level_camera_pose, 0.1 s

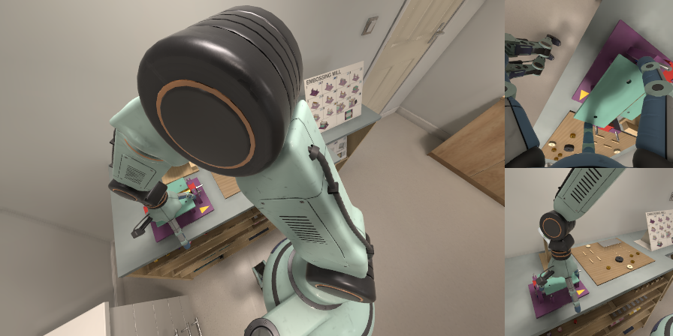R -259 574 190, -1 100 0, -54 0 84, 142, tips 0 -110 128, 73 41 146, -75 42 145. Base. Camera 691, 0 82 57, 100 0 0
R435643298499600500446500584142t500500500i500500500m500500500 B500500500

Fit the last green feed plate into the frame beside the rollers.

R435644298499600500446499584142i486497504m513498505
